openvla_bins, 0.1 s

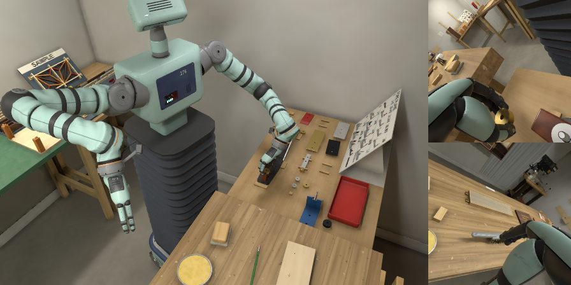R -221 183 837, 5 77 63, 28 60 -75, 81, tips 13 -10 103, 18 89 104, 3 90 105. L 220 117 1360, 5 77 63, 75 -45 49, 19, tips 12 -24 104, 20 -55 105, 6 -56 105. Base. Camera 1081, -5 -77 -63

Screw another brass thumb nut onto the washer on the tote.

128 128 128 128 128 128 255 128 128 128 128 128 128 128 128 128 130 113 129 127 114 116 13 128 128 128 128 128 128 128 128 128 128 128 128
